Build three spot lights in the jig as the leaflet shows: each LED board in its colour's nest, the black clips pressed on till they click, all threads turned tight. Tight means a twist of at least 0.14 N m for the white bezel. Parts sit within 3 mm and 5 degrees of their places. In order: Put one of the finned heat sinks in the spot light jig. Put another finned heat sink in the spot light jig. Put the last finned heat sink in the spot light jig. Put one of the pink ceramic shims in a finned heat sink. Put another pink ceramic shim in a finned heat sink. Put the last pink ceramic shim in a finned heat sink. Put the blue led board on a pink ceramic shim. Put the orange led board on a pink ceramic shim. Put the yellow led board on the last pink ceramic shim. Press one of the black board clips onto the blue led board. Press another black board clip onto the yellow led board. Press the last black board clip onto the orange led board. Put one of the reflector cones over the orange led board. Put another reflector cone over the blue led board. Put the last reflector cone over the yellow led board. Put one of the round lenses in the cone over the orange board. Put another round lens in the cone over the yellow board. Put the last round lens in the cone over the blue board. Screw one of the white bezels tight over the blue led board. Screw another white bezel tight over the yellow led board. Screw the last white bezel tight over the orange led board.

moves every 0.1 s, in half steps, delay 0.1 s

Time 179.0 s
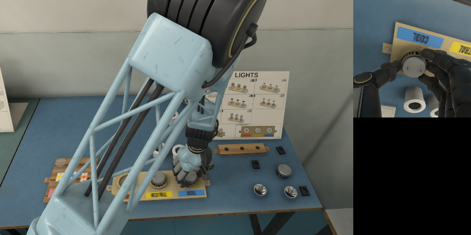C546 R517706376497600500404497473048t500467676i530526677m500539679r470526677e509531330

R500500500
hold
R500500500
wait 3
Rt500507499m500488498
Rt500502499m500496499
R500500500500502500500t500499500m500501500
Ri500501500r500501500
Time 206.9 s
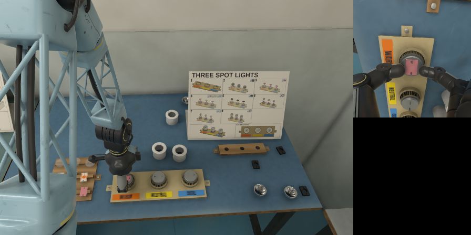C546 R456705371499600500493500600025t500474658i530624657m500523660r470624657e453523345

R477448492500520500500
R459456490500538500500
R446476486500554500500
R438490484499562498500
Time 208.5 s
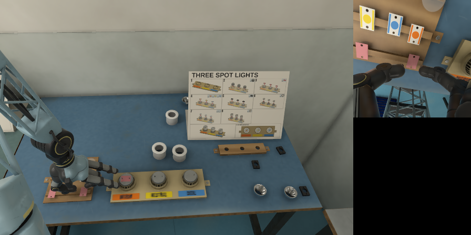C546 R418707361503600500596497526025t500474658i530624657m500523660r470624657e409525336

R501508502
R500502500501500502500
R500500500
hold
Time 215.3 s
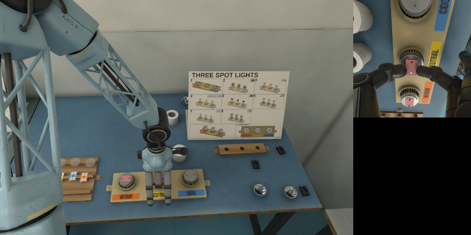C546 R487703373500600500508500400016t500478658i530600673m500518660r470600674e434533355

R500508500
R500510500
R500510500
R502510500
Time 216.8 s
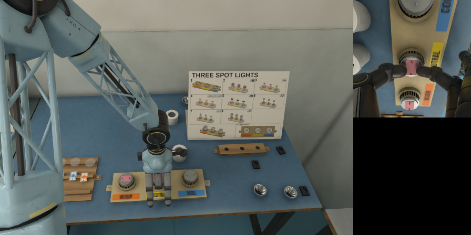C546 R487705373500600500508500400016t500478658i530600673m500518660r470600674e434534357

Rt500498500m500502500
Rt500496500i500510494m500505500r500510494
Rt500497500i500514492r500515491
Ri500513492
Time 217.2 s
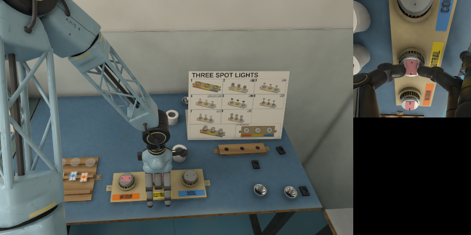C546 R487706373500600500507500400022t500476658i530605671m500521660r470604671e434535357

Ri500512492r500512492
Ri500510493r500509493
Ri500508493r500508494
Ri500505496r500506495
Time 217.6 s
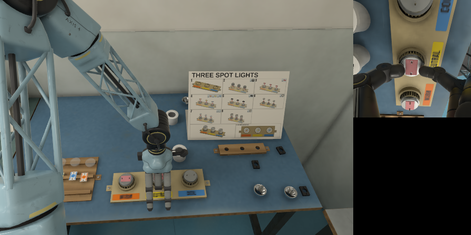C546 R487706373500600500507500400025t500474658i530621660m500523660r470620661e434535357

R500498500i500504496
R500490500500498500500t500501500i500503497
R496482499500496500500i500504496
R476474496500490500500i500503497
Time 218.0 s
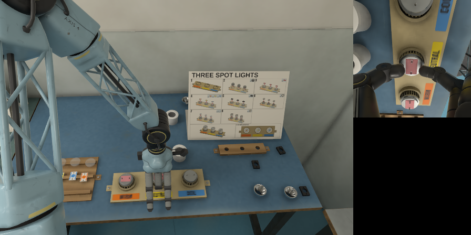C546 R487704373500600500508500400025t500474658i530621661m500523660r470624658e434534356

R449474491500480500500i500503497
R413480486500464500500
R386490484500450500500
R373498481500444500500i500503497
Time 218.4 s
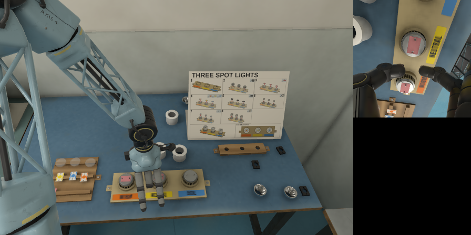C546 R474700371500600500527500404024t500475658i530619662m500523660r470624657e428528349

R371500480500444500500i500503497
R371500480500444500500i500503497
R371500480500444502500i500503497
R369500482500444502500
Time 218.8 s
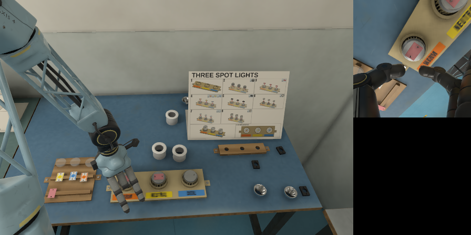C546 R447700367501600500563500422024t500475658i530617664m500523660r470624657e419523339

R370500482500444502500i500505496
R371500480500444502500
R371500480500444502500
R370500482500444500500i500505496
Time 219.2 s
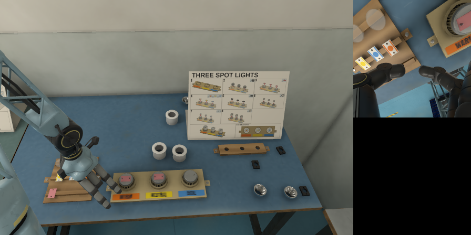C546 R421700363500600500588500453024t500475658i530620662m500523660r470624657e407521330

R373504481500446500500i500504496
R387514482500452502500
R411524486500462502500i500504496
R448534493500478502500
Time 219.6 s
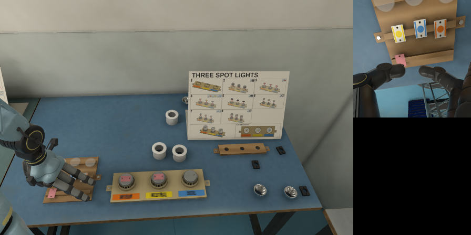C546 R396702359501600500599499488024t500475658i530621661m500523660r470624657e393523321

R478538497
R498530500
R501516502
hold
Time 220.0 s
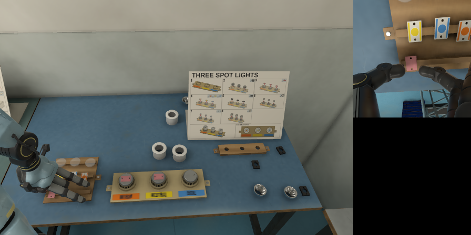C546 R391708359501600500600499495024t500475658i530621660m500523660r470624657e390528326

R500500500
Ri500505496
hold
Ri500503497
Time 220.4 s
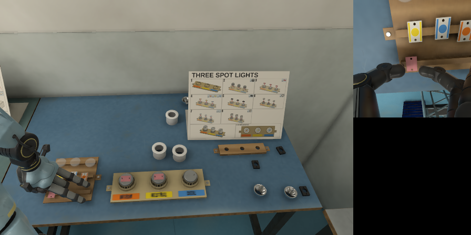C546 R391709359500600500600500494024t500475658i530623658m500523660r470624657e390528327

R500506500
R500510500500498500500
R500512500
R500510500
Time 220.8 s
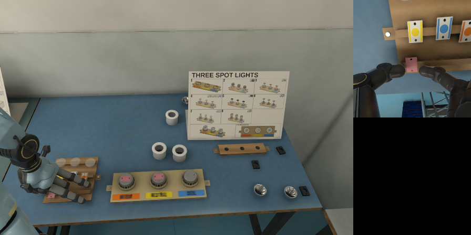C546 R391710359500600500600500495024t500475658i530625657m500523660r470624657e391529328

R500510500
R500510500
R500508500
R502506500
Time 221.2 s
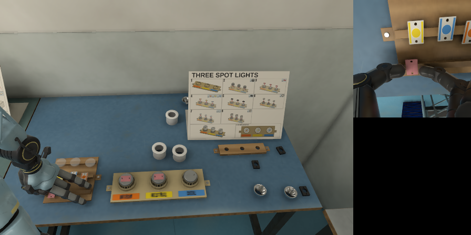C546 R391712359500600500600500495024t500475658i530625657m500523660r470624657e391530331

R500500500
hold
hold
hold
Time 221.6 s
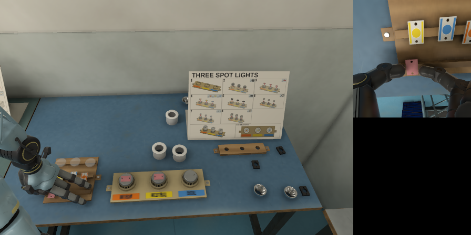C546 R391712359500600500600500495024t500475658i530625657m500523660r470624657e391530331

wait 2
Rt500503500m500498500
Rt500505500m500495500
hold
Rt500504500m500495500
R502502500t500503500m500495500
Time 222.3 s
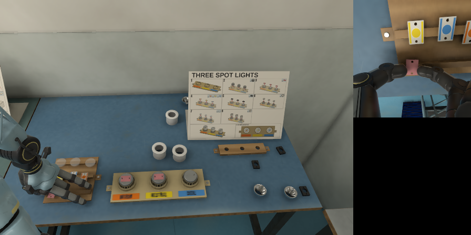C546 R391712359500600500600500495017t500479658i530625657m500519660r470624657e391530331

Rt500499499i500499501m500498499
R500502500t500501498i500493506m500496497r500496503
R500502500r500493506
Rt500503499i500493506m500495498r500493506
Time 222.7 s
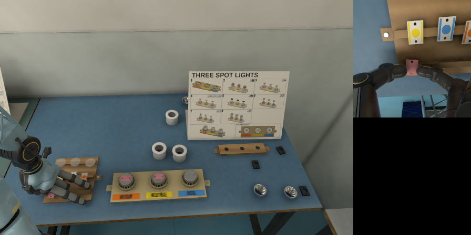C546 R391712359500600500600500495016t500478657i530622659m500518659r470622659e391530331

Ri500492506r500492506
Ri500492506r500492506
Ri500492506r500492505
Ri500492505r500492505
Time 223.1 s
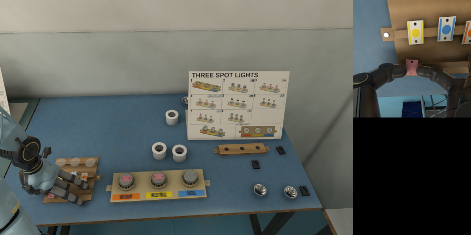C546 R391712359500600500600500495016t500478658i530613666m500518660r470613667e391530331

R500498500
R500490500i500495503r500493504
R504476499500502500500i500494503r500494503
R513454499500504500500
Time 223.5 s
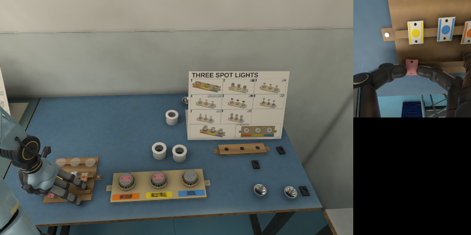C546 R391711359500600500600500495016t500478658i530606671m500518660r470604672e391530330

R534446504500512500500i500495502r500497502
R576456509500524500500
R612476516500536500500
R630488518498542500500
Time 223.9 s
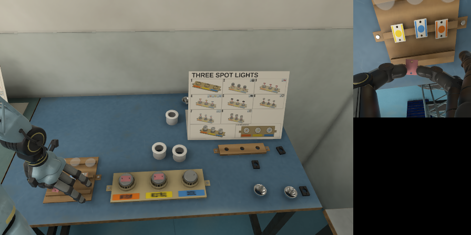C546 R402702360500600501599500483016t500478658i530600673m500518660r470601674e395523323

R630496516498544500500
R628498516500544500500
R630500518500542498500
R630498516500542498500
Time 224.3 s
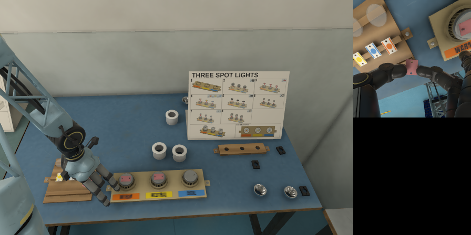C546 R428701364499600500589501454016t500478658i530600673m500518660r470600674e412521332

R626498515499542498500
R628498516500544500500
R630500518500542500500
R630498516500542498500
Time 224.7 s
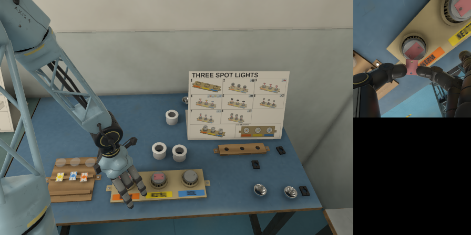C546 R455700367499600500570501429016t500478658i530600673m500518660r470600674e426521339

R628498516500542498500
R626498515500544498500
R630498518500544498500e535530542
R630498518499542498500e532534543
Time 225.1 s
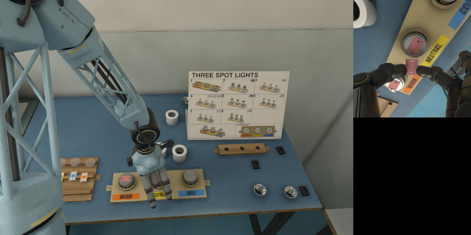C546 R481700370499600500545501411016t500478658i530600673m500518660r470600674e438525347

R622498516498540500500e537534542
R612500514500536500500e540534537
R594502511500532498500e535530532
R572502508500524498500e529526526
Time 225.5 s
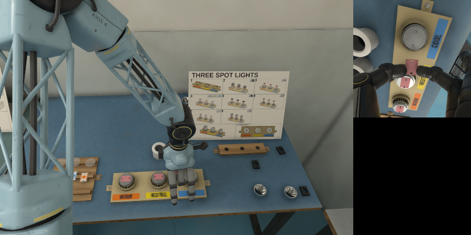C546 R506700374499600500519500402016t500478658i530600673m500518660r470600674e446532355

R554504507500518498500
R536508505500512498500
R520510503
R508508502
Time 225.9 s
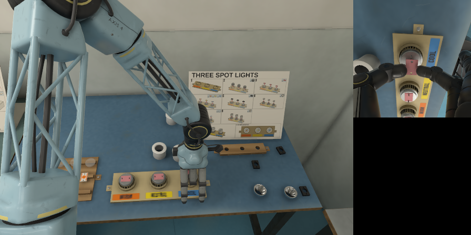C546 R516701375500600500507500400016t500478658i530600673m500518660r470600674e451537360

R502506500
R498504500
hold
R500502498
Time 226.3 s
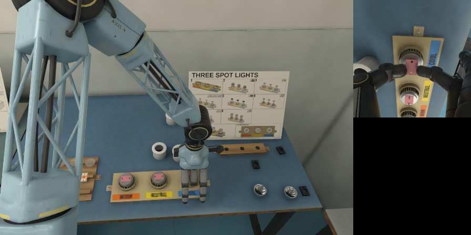C546 R516702375500600500507500400016t500478658i530600673m500518660r470600674e452538361

hold
R500500500
hold
hold
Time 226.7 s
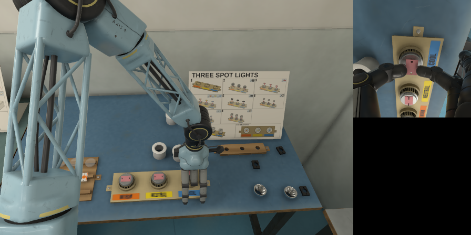C546 R516702375500600500507500400016t500478658i530600673m500518660r470600674e452538361

hold
R500502500
R500504502500498500500
R500506502
R500506502
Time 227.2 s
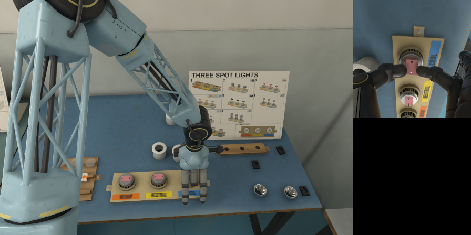C546 R516703375500600500508500400016t500478658i530600673m500518660r470600674e452538361

R500506500
R500506500
R500508500
R500510500
